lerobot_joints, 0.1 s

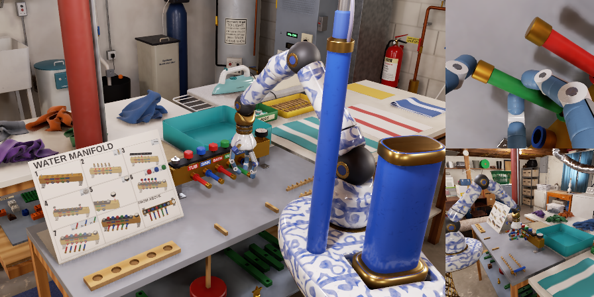R joints -23 35 1 102 0 44 0, 491 190 71, -1 0 -100, 91 41 -1, 38, tips 0 -55 147, 13 3 148, -13 3 148. Torso joints 579. Base. Camera -983 645 856, 88 -23 -41, -24 -97 2
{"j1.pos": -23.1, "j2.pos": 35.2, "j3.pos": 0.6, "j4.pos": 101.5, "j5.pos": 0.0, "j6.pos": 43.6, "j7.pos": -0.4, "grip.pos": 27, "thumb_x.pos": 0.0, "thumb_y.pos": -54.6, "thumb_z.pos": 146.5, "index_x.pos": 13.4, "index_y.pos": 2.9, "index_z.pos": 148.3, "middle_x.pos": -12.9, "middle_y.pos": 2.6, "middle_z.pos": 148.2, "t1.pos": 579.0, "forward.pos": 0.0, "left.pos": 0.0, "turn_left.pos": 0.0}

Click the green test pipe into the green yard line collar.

{"j1.pos": -23.2, "j2.pos": 35.9, "j3.pos": 0.6, "j4.pos": 100.1, "j5.pos": 0.0, "j6.pos": 44.3, "j7.pos": -0.3, "grip.pos": 17, "thumb_x.pos": 0.0, "thumb_y.pos": -52.9, "thumb_z.pos": 146.5, "index_x.pos": -3.6, "index_y.pos": 0.2, "index_z.pos": 140.9, "middle_x.pos": 3.8, "middle_y.pos": -0.4, "middle_z.pos": 141.0, "t1.pos": 579.1, "forward.pos": 0.0, "left.pos": 0.0, "turn_left.pos": 0.0}
